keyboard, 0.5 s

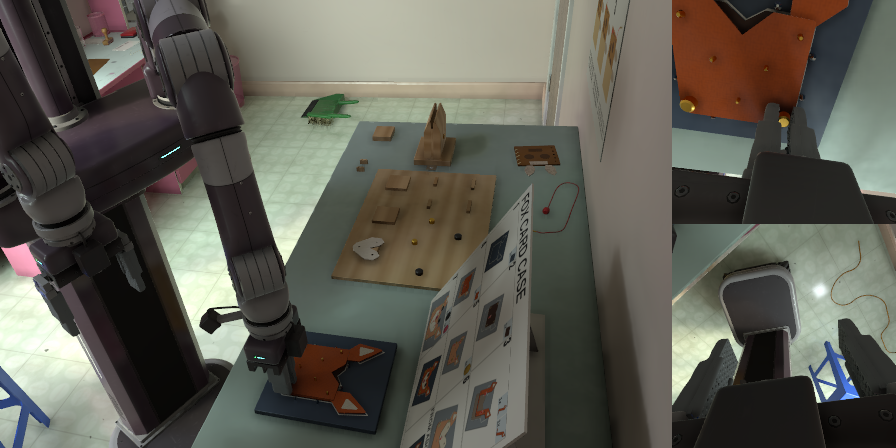R -382 525 588, 0 100 0, -66 0 -76, 94. L -159 712 583, 0 100 -1, -28 -1 -96, 11. Base. Camera 746, -6 59 81, 99 11 0

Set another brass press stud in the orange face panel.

L> r1 s1 q1 z15
